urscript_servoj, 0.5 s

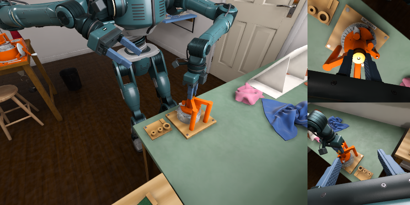R joints 80 92 -75 132 -82 37 -5, 428 -244 367, 61 57 -55, 68 -73 0, 80. L joints 79 10 -93 78 -100 83 -91, 477 -8 149, 0 0 -100, -34 94 0, 25. Torso joints 414. Base. Camera 852 -420 570, -66 38 -65, 52 85 -3
servoj([1.3911, 1.6086, -1.3065, 2.3015, -1.4284, 0.6421, -0.0925]) # right
rq_move(70) # right
servoj([1.3767, 0.1714, -1.6297, 1.3632, -1.7441, 1.4451, -1.5831]) # left
rq_move(198) # left
set_torso([0.414])
set_base([0.000, 0.000, 0.0000])

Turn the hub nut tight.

servoj([1.3913, 1.6074, -1.3062, 2.3005, -1.4285, 0.6429, -0.0921]) # right
servoj([1.4011, 0.1674, -1.6712, 1.3611, -1.7137, 1.4193, -2.4262]) # left
rq_move(219) # left
